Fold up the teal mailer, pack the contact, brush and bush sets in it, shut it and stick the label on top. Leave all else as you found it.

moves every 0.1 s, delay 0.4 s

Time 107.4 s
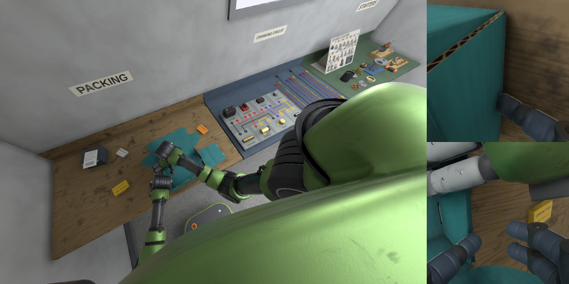C561 R422701316439575473442435451023t500476647i512516646m488516647e522652280 L429724306507591542415527456002t500506640i512486646m488486646e447655206

Rt500503499
Rt500503499
Rt500503499
Rt500503499
L500500499
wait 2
R502503500
R504506500
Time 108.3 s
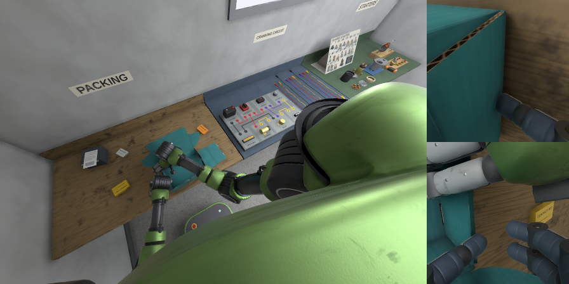C561 R423702316439575473442435451017t500482645i512516646m488516647e522652280 L429724306507591542415527456002t500506640i512486646m488486646e447655205

R504509500
R503510500
R503512500t500499501
R503513500t500496502
R503514499
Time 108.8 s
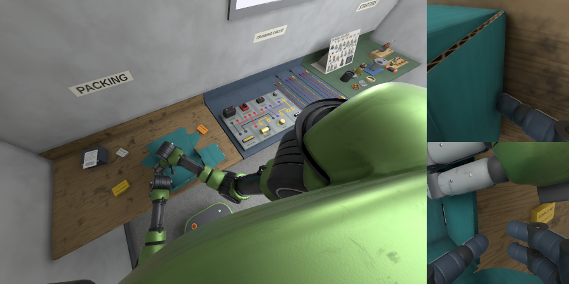C561 R423703316439575473442435451016t500483645i512516646m488516647e522652280 L429724306507590542415527456002t500506640i512486646m488486646e447655205

R503514499t500489504
R502513498t500485506
Rt500481507
Rt500477509
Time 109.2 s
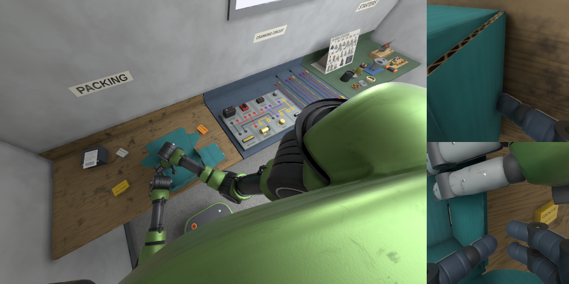C561 R424705317439575473442435451007t500492642i512516646m488516647e522652280 L428725306507590542415527456002t500506640i512486646m488486646e447655206

Rt500474509
Rt500471510
Rt500468510
Rt500466510
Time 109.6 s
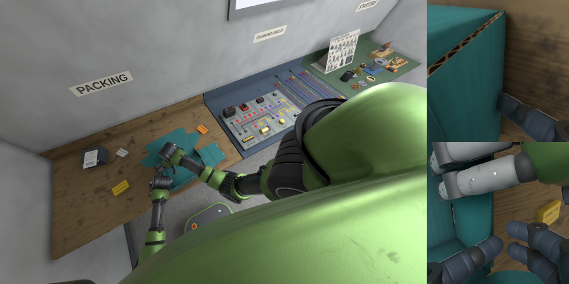C561 R424707317439574473442435451003t500496640i512516646m488516647e522652281 L428725306507590542415527456002t500506640i512486646m488486646e446655206

Rt500463510
Rt500461509 Lt500481488i500517493m500517493
Rt500460508 Lt500486492i500513495m500513496
Rt500459508 Lt500489494i500509496m500509497
Rt500458507 Lt500491496i500507498m500507498
